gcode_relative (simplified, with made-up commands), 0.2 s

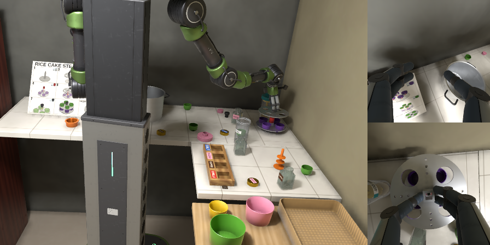R 528 -712 1029, 0 -26 -97, -99 -16 5, 17, tips 0 -17 145, 12 17 146, -12 16 146. L 486 219 1247, 73 -21 -65, -27 -96 0, 60, tips 0 39 145, 12 -38 147, -12 -38 146. Base. Camera -1318 -378 1708, 91 8 -41, 13 -99 8

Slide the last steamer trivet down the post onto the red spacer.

T1 G91 G1 X0.0 Y0.0 Z-4.9 A0.0 B0.0 C0.0 S2.0
T2 G91 G1 X0.0 Y0.0 Z0.0 A0.0 B0.0 C0.0 S60.1
